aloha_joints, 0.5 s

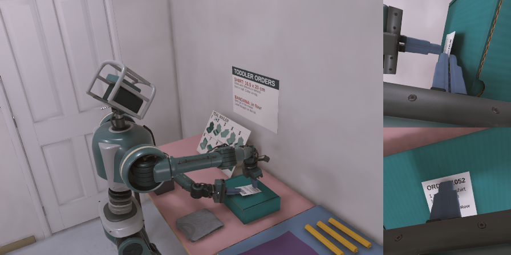R joints 89 12 -118 56 98 -58 -135, 617 -113 105, 19 0 -98, -1 -100 0, 0. L joints 37 6 -84 80 -46 -56 7, 522 -105 99, 93 -31 -17, -17 0 -98, 0. Torso joints 467. Base. Camera -196 -1232 1055, 37 84 -41, 90 -43 -8
[0.654, 0.102, -1.464, 1.390, -0.805, -0.973, 0.130, 0.00, 1.551, 0.217, -2.064, 0.982, 1.704, -1.014, -2.351, 0.00, 0.467, 0.000, 0.000, 0.000]

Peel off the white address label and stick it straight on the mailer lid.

[0.654, 0.102, -1.464, 1.389, -0.805, -0.973, 0.130, 0.04, 1.525, 0.208, -2.063, 0.960, 1.694, -0.999, -2.356, 0.00, 0.467, 0.000, 0.000, 0.000]
